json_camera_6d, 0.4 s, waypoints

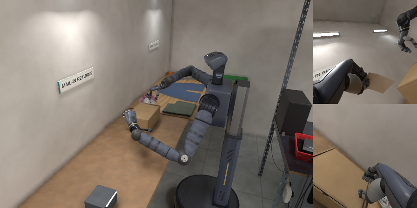R -34 -43 1881, -20 88 44, -95 -29 15, 30, tips 15 24 124, 21 69 125, 4 70 125, -12 70 122, -27 72 109. L -190 78 1550, -45 -3 89, 0 100 3, 0, tips 15 -40 123, 21 -51 126, 3 -50 125, -13 -48 121, -28 -49 109. Base. Camera 1742, 3 -91 -41
{"right": {"position": [-0.034, -0.043, 1.881], "rotation": [-0.258, 0.385, -0.886, -0.946, -0.287, 0.150], "gripper": 0.030, "thumb": [0.015, 0.024, 0.124], "index": [0.021, 0.069, 0.125], "middle": [0.004, 0.070, 0.125], "ring": [-0.012, 0.070, 0.122], "little": [-0.027, 0.072, 0.109]}, "left": {"position": [-0.190, 0.078, 1.550], "rotation": [0.895, -0.010, 0.445, -0.005, 0.999, 0.032], "gripper": 0.000, "thumb": [0.015, -0.040, 0.123], "index": [0.021, -0.051, 0.126], "middle": [0.003, -0.050, 0.125], "ring": [-0.013, -0.048, 0.121], "little": [-0.028, -0.049, 0.109]}, "base": [0.000, 0.000, 0.000]}

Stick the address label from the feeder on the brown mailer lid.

{"right": {"position": [-0.049, -0.058, 1.910], "rotation": [-0.280, 0.385, -0.879, -0.952, -0.232, 0.201], "gripper": 0.030, "thumb": [0.015, 0.024, 0.124], "index": [0.021, 0.069, 0.125], "middle": [0.004, 0.069, 0.125], "ring": [-0.012, 0.070, 0.122], "little": [-0.027, 0.072, 0.109]}, "left": {"position": [-0.152, 0.019, 1.693], "rotation": [0.977, 0.120, 0.178, -0.126, 0.992, 0.019], "gripper": 0.000, "thumb": [0.016, -0.049, 0.120], "index": [0.020, -0.044, 0.123], "middle": [0.004, -0.047, 0.123], "ring": [-0.012, -0.048, 0.121], "little": [-0.028, -0.049, 0.109]}, "base": [0.000, 0.000, 0.000]}
